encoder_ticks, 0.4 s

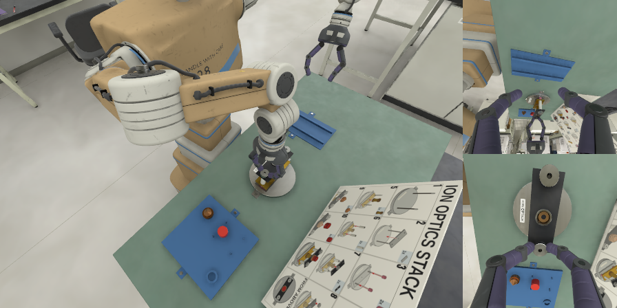R joints 119 17 -113 95 -73 24 170, 414 -171 112, 0 0 -100, 100 -5 0, 17, tips 0 -17 145, 0 17 146. L joints 126 56 -112 113 -58 30 -15, 388 232 171, 7 -50 -86, 99 15 0, 60, tips 0 39 146, 0 -38 146. Torso joints 424. Base. Camera 518 -442 663, -34 41 -85, 81 58 -5
3401,2243,767,3132,1216,2317,3980,17,0,-17,145,0,17,146,3480,2689,774,3338,1389,2388,1883,60,0,39,146,0,-38,146,424,0,0,2048

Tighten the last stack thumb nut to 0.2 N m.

3403,2246,766,3133,1212,2318,3982,19,0,-19,145,0,20,146,3480,2688,774,3339,1389,2388,1884,60,0,39,146,0,-37,146,424,0,0,2048
